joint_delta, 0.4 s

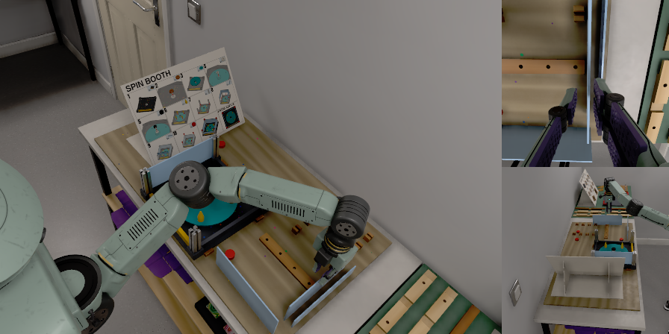R joints -11 116 88 73 66 99 -65, 733 -275 149, 0 1 -100, 1 -100 -1, 21. Torso joints 609. Base. Camera 240 -448 1023, 49 47 -74, 76 -64 9

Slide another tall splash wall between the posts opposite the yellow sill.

R504494504504506489495500
